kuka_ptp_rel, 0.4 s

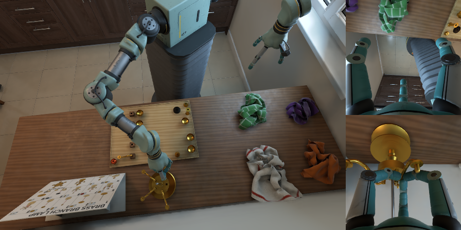R joints 60 75 -71 90 -133 63 152, 540 -560 159, 49 -14 -86, 75 57 33, 5, tips 0 -14 131, 8 4 132, -7 4 132. L joints 110 29 -88 99 -113 121 -60, 471 113 396, 0 0 -100, 0 -100 0, 142, tips 0 82 147, 71 -41 147, -71 -41 147. Torso joints 466. Base. Camera 623 -553 1010, -31 25 -92, 66 75 -2

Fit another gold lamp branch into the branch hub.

R: PTP_REL {A1 -0.61, A2 -0.87, A3 -0.48, A4 0.00, A5 -2.62, A6 0.51, A7 1.22}
R: GRIP(0.0)
